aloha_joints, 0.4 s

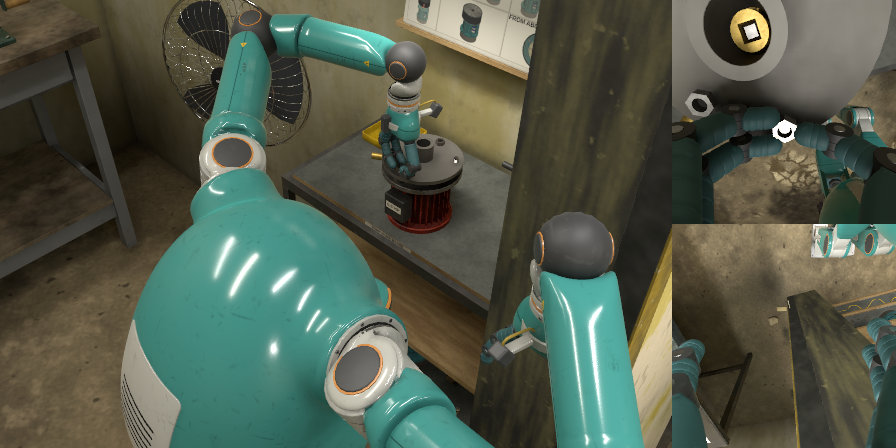R joints -47 97 115 134 -42 114 147, 182 -344 301, 0 0 -100, 0 100 0, 126, tips 0 -75 146, 12 74 147, -12 74 147. L joints 109 83 -76 120 -73 90 -37, 410 243 165, -1 1 -100, -15 -99 0, 9, tips 0 16 130, 12 -11 130, -12 -8 131. Torso joints 439. Base. Camera -272 -660 1024, 38 64 -66, 85 -53 -3
[1.901, 1.456, -1.318, 2.099, -1.274, 1.564, -0.651, 0.07, 0.000, 0.016, 0.130, 0.012, -0.011, 0.130, -0.012, -0.008, 0.131, -0.814, 1.692, 2.015, 2.334, -0.725, 1.997, 2.560, 1.00, 0.000, -0.075, 0.146, 0.012, 0.074, 0.147, -0.012, 0.074, 0.147, 0.439, 0.000, 0.000, 0.000]

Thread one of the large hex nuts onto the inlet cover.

[1.871, 1.453, -1.282, 2.103, -1.282, 1.574, -0.975, 0.09, 0.000, 0.018, 0.129, 0.012, -0.013, 0.130, -0.012, -0.010, 0.131, -0.814, 1.692, 2.015, 2.334, -0.725, 1.997, 2.560, 1.00, 0.000, -0.075, 0.146, 0.012, 0.074, 0.147, -0.012, 0.074, 0.147, 0.439, 0.000, 0.000, 0.000]
